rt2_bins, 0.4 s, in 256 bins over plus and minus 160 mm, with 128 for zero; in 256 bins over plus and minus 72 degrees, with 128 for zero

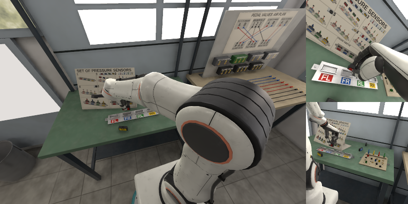R 565 156 953, 3 -1 -100, 95 -31 4, 13, tips 21 49 177, 34 83 178, 9 84 178, -14 60 80, -31 59 73. Base. Camera 19 133 1492, 68 -21 -70, -30 -95 0

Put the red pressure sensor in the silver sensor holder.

0 125 191 115 128 128 145 254 128 128 128 128 128 128 128 128 128 128 128 128 128 128 128 128 128 128
